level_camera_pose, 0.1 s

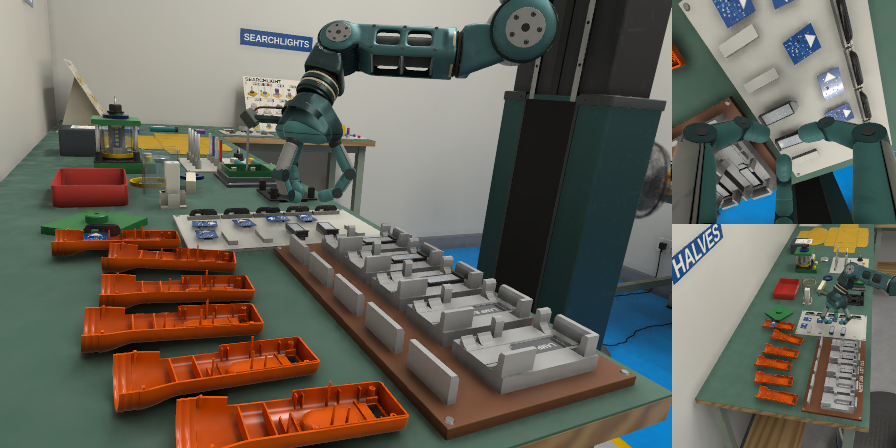R -34 168 724, 1 100 -1, 54 0 84, 36, tips 0 -26 137, 23 13 137, -23 13 137. Base. Camera 225, 2 27 96, 100 -8 0
R491542431501600499554500584036t500500500i500500500m500500500 B500500500

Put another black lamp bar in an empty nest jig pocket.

R490542433500600500558500582036
